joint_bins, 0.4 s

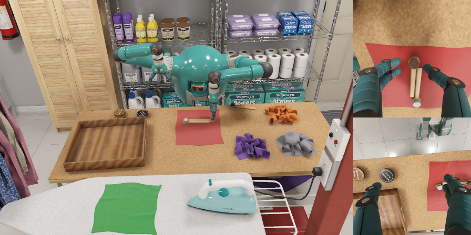R joints 155 91 -84 121 128 -104 -24, 370 -238 192, 0 0 -100, 0 100 0, 126, tips 0 -75 146, 12 74 147, -12 74 147. L joints 131 57 -78 107 -73 91 77, 468 69 58, 0 1 -100, 100 -3 0, 46, tips 0 32 145, 12 -31 146, -12 -31 146. Torso joints 334. Base. Camera 1967 -32 1102, -81 -6 -58, -4 100 -5

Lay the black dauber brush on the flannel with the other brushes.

128 128 128 128 128 128 127 255 128 128 128 128 128 128 128 128 128 126 165 139 172 139 131 120 93 128 128 128 128 128 128 128 128 128 128 128 128 128
